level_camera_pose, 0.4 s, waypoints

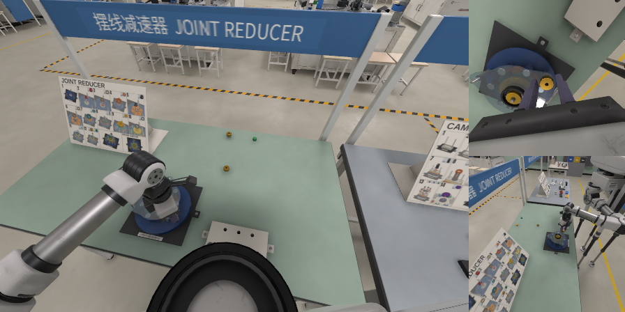R -192 531 234, 0 100 0, 52 0 -85, 35. Base. Head -9 49. Camera 1418, 0 75 66, 100 0 0
R452633309500600500552500415035 B500500500 E500500

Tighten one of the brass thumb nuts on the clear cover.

R452633309500600500552500415000
